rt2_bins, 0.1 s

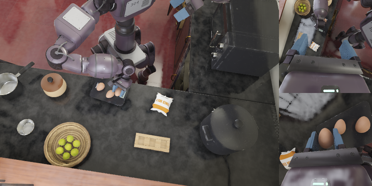R 521 -373 109, 18 -48 -86, -94 -34 0, 42. L 518 -70 556, -27 -70 -66, -83 52 -21, 94. Camera 953 -621 1157, -31 30 -90, 58 81 7

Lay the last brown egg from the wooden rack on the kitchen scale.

0 112 130 124 128 127 124 148 128 128 128 128 128 128 0
